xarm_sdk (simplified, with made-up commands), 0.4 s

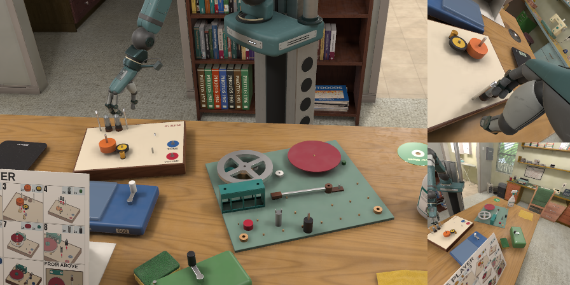R 660 63 105, 2 1 -100, 100 7 2, 41, tips 15 17 124, 23 69 123, 6 76 126. Base. Camera 1189 1406 924, -45 -69 -57, -81 58 -6
arm.set_servo_cartesian([659.8, 63.3, 105.4, 178.6, -0.3, 94.2])
arm.set_gripper_position(360)
arm.move_thumb(15.1, 17.1, 124.2)
arm.move_index(22.9, 69.1, 123.4)
arm.move_middle(6.2, 76.5, 125.7)
base.move(0.0, 0.0, 0.0)

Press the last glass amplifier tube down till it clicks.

arm.set_servo_cartesian([661.3, 61.4, 97.7, 179.7, -0.2, 94.1])
arm.set_gripper_position(424)
arm.move_thumb(15.2, 17.4, 124.2)
arm.move_index(24.8, 83.8, 126.1)
arm.move_middle(6.2, 76.0, 125.6)
base.move(0.1, 0.0, 0.0)
